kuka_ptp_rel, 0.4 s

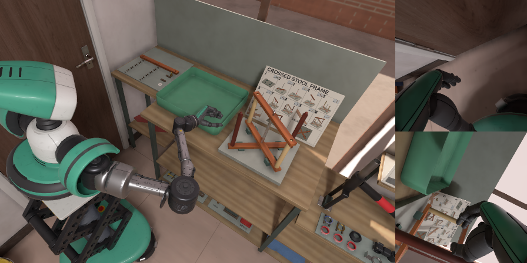R joints 86 70 -86 119 1 -64 11, 608 -349 1033, 58 -78 -24, 81 59 4, 36, tips 15 21 125, 24 72 125, 6 72 126, -10 40 66, -21 39 59. L joints -9 10 4 25 12 -21 98, -5 334 321, 5 -47 -88, 40 -80 45, 96, tips 15 12 123, 21 -106 124, 4 -106 125, -13 -107 122, -28 -104 102. Torso joints 231. Base. Camera -100 -701 1829, 55 37 -75, 61 -79 6

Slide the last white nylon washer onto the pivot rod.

R: PTP_REL {A1 1.59, A2 -3.20, A3 3.79, A4 -2.79, A5 14.24, A6 12.52, A7 9.52}
L: PTP_REL {A1 0.81, A2 0.03, A3 -0.08, A4 -1.56, A5 0.32, A6 0.69, A7 -0.43}
SET_torso({t1 0.9})
